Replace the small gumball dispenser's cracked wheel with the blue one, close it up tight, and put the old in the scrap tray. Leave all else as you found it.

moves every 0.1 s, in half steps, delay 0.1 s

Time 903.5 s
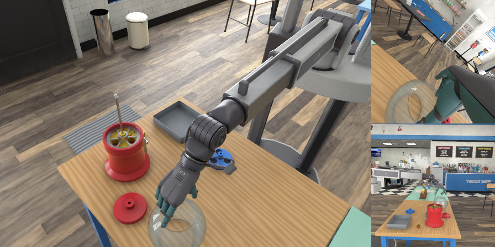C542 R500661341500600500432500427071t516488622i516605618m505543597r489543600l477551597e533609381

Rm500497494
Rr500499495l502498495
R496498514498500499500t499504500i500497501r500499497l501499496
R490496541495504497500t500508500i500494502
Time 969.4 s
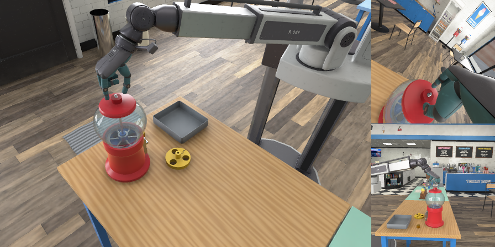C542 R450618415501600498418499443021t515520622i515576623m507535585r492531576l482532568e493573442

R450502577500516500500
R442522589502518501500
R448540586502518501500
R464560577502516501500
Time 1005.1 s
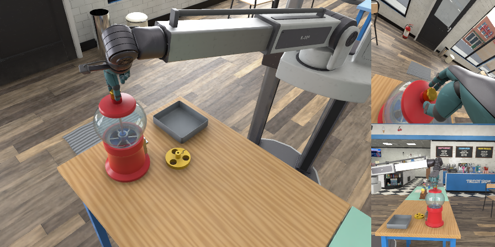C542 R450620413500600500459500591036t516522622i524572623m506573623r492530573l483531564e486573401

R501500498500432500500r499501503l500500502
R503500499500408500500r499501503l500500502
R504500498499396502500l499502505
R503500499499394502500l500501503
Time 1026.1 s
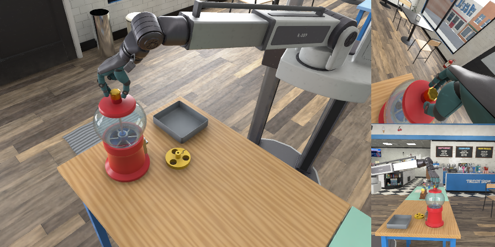C542 R451620413500600501401500514032t515524622i524570623m506571623r491532578l482532570e501574424

R498500499499482502500t500505500i500495500m500495500
R501500498t501505498i499495499m500498499
R503500499498502499500t503528488i497483495m500487494r500499497l501500498
R501500498498506499500t507546473i496472490m499476488r500499496l501499496
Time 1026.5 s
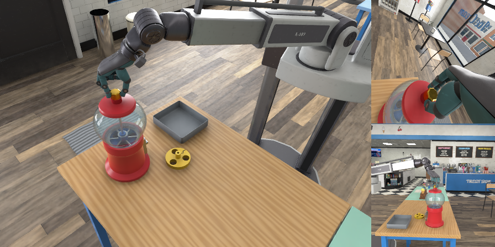C542 R450620413500600500400500501024t515527622i524566623m506567623r491532578l482532570e501574426

R501500498500516500500t509551463i495466486m499471484r500499496l502499496
R503500499502532501500i497466485r500499496l502499496
R503500502501554498500t506547466i499465485m500471484r500499496l501500496
R501498503501564498500t503542472i496469488m501474487r500499496l501499496
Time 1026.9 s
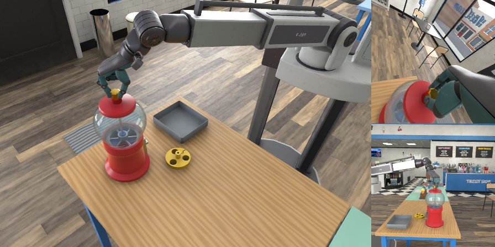C542 R451620412500600500402500519018t519533620i524564623m504567622r492530574l483531564e501574420

R501500503500552500500t501536479i496476492m500477490r500499496l501499496
R502500504500532500500t502524489i497487496m500486494r500500498l500500499
R503500507501516498500t504505499i499500500m501497499r500500501l500501502
Rt505500500i499503500m500499499r500501502l500500502
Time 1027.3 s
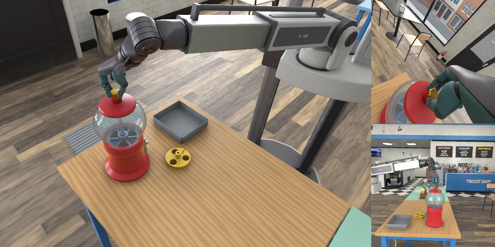C542 R450620412500600499412500548019t513531621i526561623m505569623r492530571l484530561e498574414

Rt504500500i499503500m500499499l500500502
Rm500499499
R500500500t501501499i499500500m500500499
Rt501498499i499502500m500504500
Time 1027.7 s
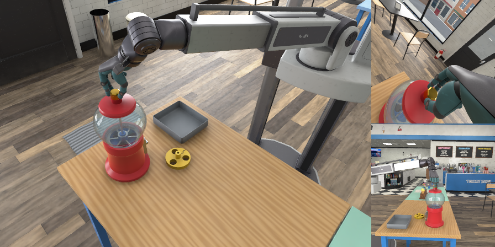C542 R451620413500600500413500550025t517529621i526566623m505570622r492530573l483531563e498574414

Rt500492500i499507500m500509500r500500502l500500503
Rt499491500i498508499r500501503l500500504
Rt498494501m501503500l500500504
Rt499499501i499501500m501499500r500501503
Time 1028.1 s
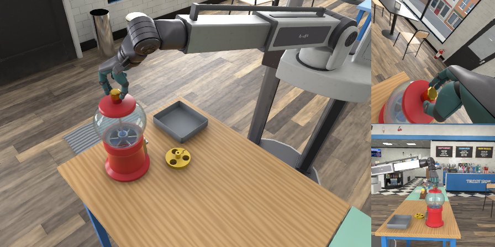C542 R451620413500600500413500550039t516521621i524573623m505578622r492531575l483530566e498574414

Rt499501501m501497501l500501502
Rm500497500l500501502
Rm500497500l499502503
Rl499501502
R499500497500496500500m500501500l499501502
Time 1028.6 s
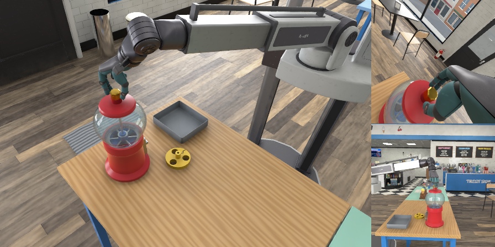C542 R451620413500600500413500550037t515522622i523573623m506574623r492532578l482532569e498574414

R498500499500486500500t500507499i500497500m500497500r500499499
R500500500500468500500t500501500i501500500m500499500r499500500
R500500500500446500500i501500500
R501500498500438500500t500501500i500498500m500499500
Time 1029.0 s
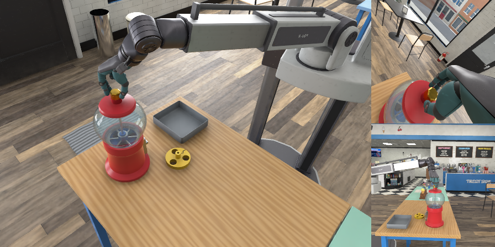C542 R450620413500600500408500539032t515525622i524572623m506572623r492531578l482532570e499574417

R498498499499450502500t500504500i500495500m500495500
R498498499499470502500
R501500498500486500500t500504500i500495500m500495500
Rt500502499m500499500
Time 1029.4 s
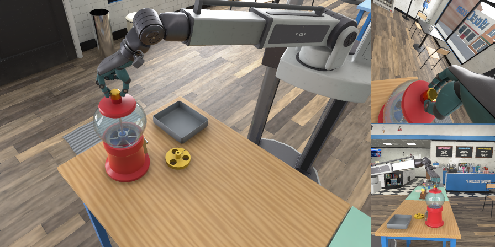C542 R450620413500600500400500504028t515526622i524568623m506568623r491532578l481532570e501574425

R501500498500502500500t502522492i498490498m499489496r501499497l501500498
R501500498500506500500t505540479i497480493m499480490r501499496l502499496
R501500498500516500500t507548469i496473490m499474486r500499496
R501500498500532500500t506542475i497477492m499477489r500499496l502500496
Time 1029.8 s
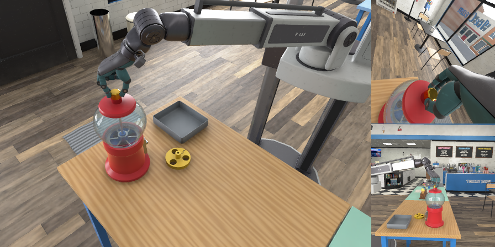C542 R451620413500600500400500504022t516529621i524565623m506567622r492531576l482532568e501574425

R502500501500554500500t503540477i497476492m500476489r500499496l502500496
R501498503500564500500t503541474i497474490m502473486r500499496l501500496
R501498503501552498500i496475490r500499496l501499496
R499500502501532498500t503527487i495486495m505483492r500500498l500500499
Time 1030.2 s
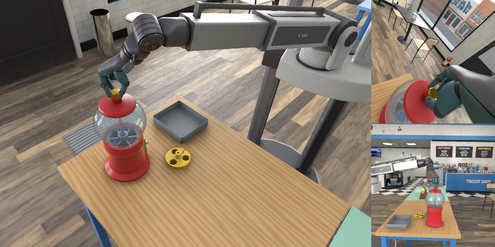C542 R451620413500600500409500542015t516533620i529561622m501564622r492530571l483531562e499574415

Rt501505498i493499500m498497499r500500501l500500502
R497500501502504501500t501500500i495504501m497500500r500501502
Ri498503501m499500500
Rt502501499i499502500m498501499r500500501
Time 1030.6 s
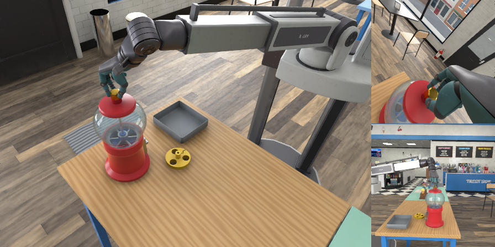C542 R450620413500600500414500550021t515529621i526565623m500565622r492530572l483531563e498574413

R500500500t501501499i498501500m498502500
Rt501497499i498504499m500506500r500500501l500500502
Rt500492500i499508500m503509501r500501503
Rt500491501i498509500m505507501l499501504
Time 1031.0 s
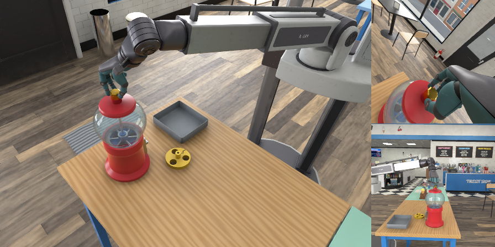C542 R450620413500600500414500551027t516527621i524569623m499569622r492530574l483531564e498574413

Rt499495501i499505500r499501503l499501504
Rt499499501i500499500m504500500l499501505
Rm503499500r500500502l500501502
Rm503499500r500500501l500501502
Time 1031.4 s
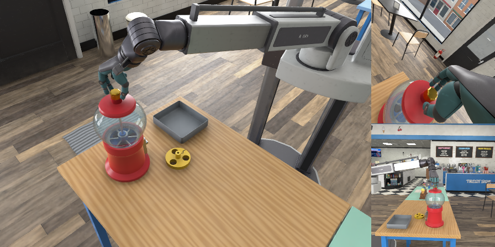C542 R450620413500600500414500551039t516521622i523575623m503574623r491531577l482532568e498574413

Rt500501500
hold
R499492497t500497500i500504500m500504500
R499472497t500493500i500507500m500507500
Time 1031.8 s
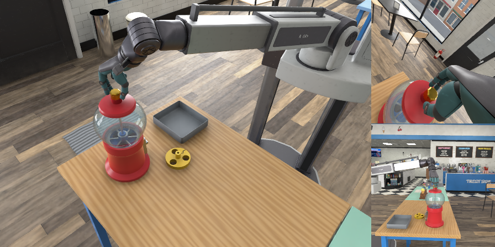C542 R450619413500600500414500551038t515521622i524574623m506574623r491531578l482533570e498573413

R501456498t500490500i500510500m500510500
R500454500t500491500i500508500m500508500
R500466500
R500482500
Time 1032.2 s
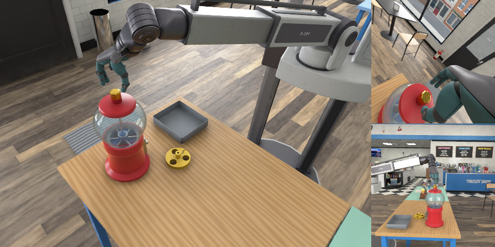C542 R451611413500600500414500551059t515511622i524584623m506584623r491531578l482533570e498566413

hold
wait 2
Rt500499500i499503500m500498500
R499500497t500493501i497508499m499486496
Rt500486501i494514497m498469486
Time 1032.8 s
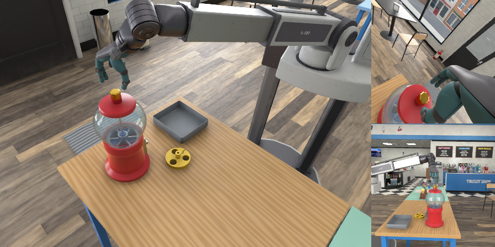C542 R451610413500600500414500551060t515510622i524585623m506584623r491531578l482533570e498565413

Rt500483500i494515496m500460472
Rt500487499i495511497m501470472
Rm502483479
Rm501493489
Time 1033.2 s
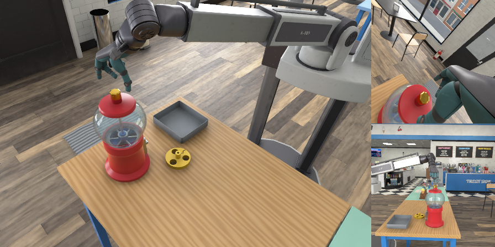C542 R450610413500600500414500551065t515492622i517603619m506541594r491531578l482533570e498565413

Rt500499500
R502500501t500501500i500499500
R516508513498496499500t500505500i499496501
R535518530498490499500t500508500i499493502
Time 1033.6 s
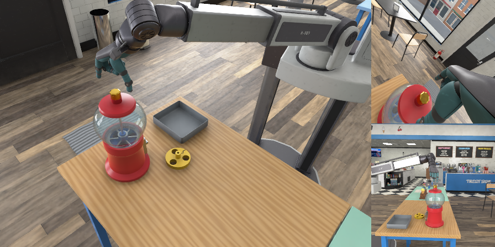C542 R451610413500600500413500550064t515491622i516603619m506537587r491531578l482533570e500566415

R554528550500486500500t500510500i500491503
R568534561500484500500t500511500i500493502
R574538563500482500500t500511500i500493502
R573544560500480500500t500511500i500492501
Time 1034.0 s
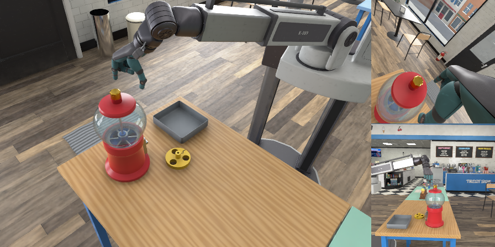C542 R464617425500600499408500540047t515503622i515593621m506537587r491531578l482533570e515573430

R573554553501480498500t500509500i500491501
R571564544501478498500t500507500i500490501
R566572531500478500500t500505500i500490501
R560582518500478500500t500504500i500492500
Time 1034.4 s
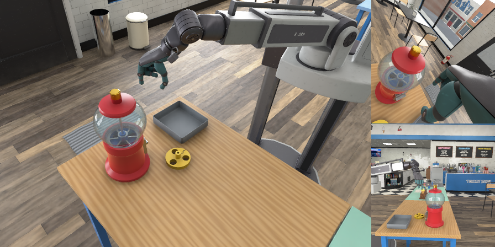C542 R478627435500600500404500527032t515513622i515584623m506537587r491531578l482533570e528581441

R553590504501478498500t500504500i500497500
R545594489501478498500t500505500i500496500
R535594475500478500500t500505500i500498500
R527596465500480500500t500500499i500496500
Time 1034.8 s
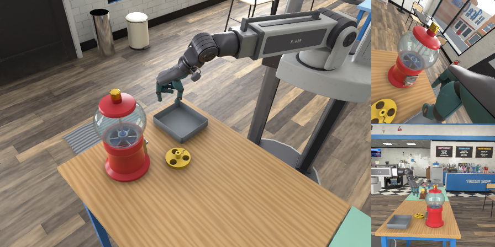C542 R490647437500600500401500510023t515519622i515576623m506537587r491531578l482533570e541597447

R522596459500480500500t500501500
R519596457500482500500t500501500i500496500
R519594457498482499500t501511498i501489498m500499497r500499497l501499499
R519590457498482499500t500502500i500501500m500500499r500500499l500500501
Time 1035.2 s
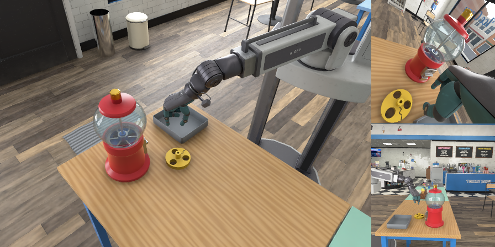C542 R495668429500600501400500495019t515521622i516572623m506537587r491531578l482533570e545614444

R514574464500486500500i499504500
R510556473500490500500m500500501
R505532484500494500500
hold
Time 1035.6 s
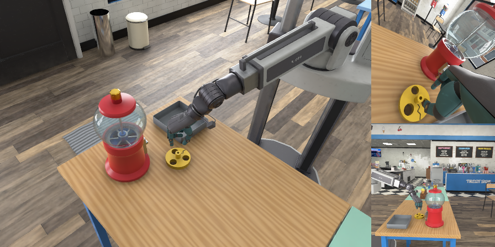C542 R499686421500600500401500484016t515523622i515572623m506536586r491531578l481532570e547629440

hold
hold
hold
R500524500
R501546498t500502500i500498500
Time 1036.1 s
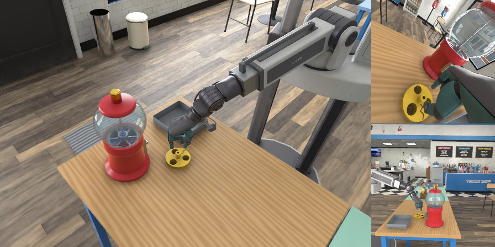C542 R499687420500600500401500483017t515523622i515572623m506536587r491531578l481532570e547631440

R499552497t500506500i500495500
R498546499t500509500i501492499
R498526499t500511500i501490499
Rt500505500i501495499
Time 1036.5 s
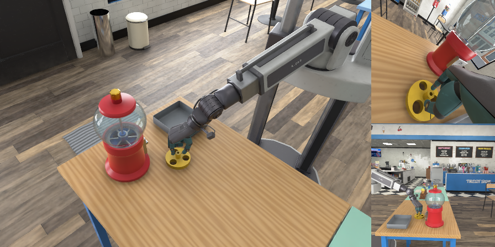C542 R499696420500600500401500483009t515528622i515568623m507536587r491531578l481532570e546637440

Rt500502499m500500499r500500499l501500499
Rt501506497i501493499m500498496r500499496l501499497
Rt501509496i501490498l502499496
Rm500498496r500499496l502499496
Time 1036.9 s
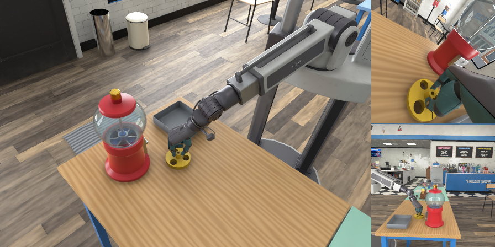C542 R499697420500600500401500483003t515532621i516564622m507535583r491531575l482532567e546638440

Rt501510497i501489498m500498496r500499496l502500496
Rm500498496r500499496l501500496
Rm500499496r500499496l501499496
Rt501512496i502489497m500499496r500499496l501499496
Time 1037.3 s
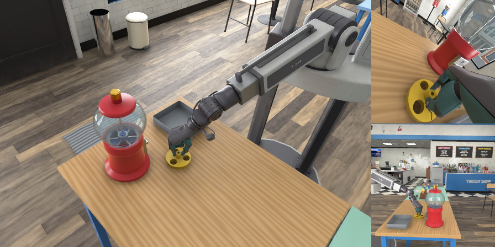C542 R499697420500600500401500483001t515531622i516562622m507533579r492530572l483531563e546638440

R500486500498496499500t501513496m500499496r500499496l501500496
R500460500500490500500m500499496r500499496
R499432502500482500500m500499496r500499496l500500498
R499414504501474498500
